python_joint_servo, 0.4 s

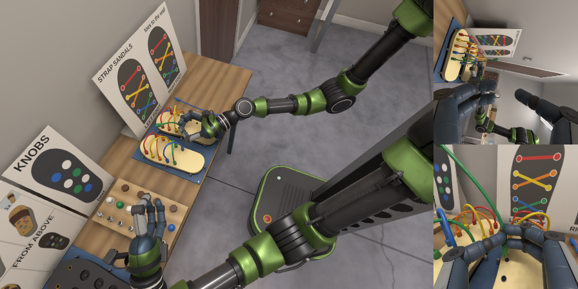R joints -31 6 86 61 -29 29, 637 119 900, 95 26 -18, 28 -96 10, 0, tips 0 -8 130, 12 7 132, -12 8 131. L joints 49 23 77 129 -98 116, 535 417 1086, 44 -89 -7, 12 -2 99, 26, tips 0 22 129, 12 -21 131, -12 -21 131. Torso joints 597. Base. Camera 359 503 1586, 16 -46 -87, -93 -37 3
right.servo_j([-0.532, 0.104, 1.509, 1.066, -0.500, 0.510])
right.gripper.move(0.000)
right.move_thumb(0.000, -0.008, 0.130)
right.move_index(0.012, 0.007, 0.132)
right.move_middle(-0.012, 0.008, 0.131)
left.servo_j([0.853, 0.401, 1.348, 2.249, -1.713, 2.022])
left.gripper.move(0.026)
left.move_thumb(0.000, 0.022, 0.129)
left.move_index(0.012, -0.021, 0.131)
left.move_middle(-0.012, -0.021, 0.131)
torso.move(0.597)
base.move(0.000, 0.000, 0.000)

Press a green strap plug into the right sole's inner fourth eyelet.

right.move_thumb(0.000, -0.004, 0.128)
right.move_index(0.012, 0.003, 0.129)
right.move_middle(-0.012, 0.005, 0.130)
left.move_thumb(0.000, 0.023, 0.129)
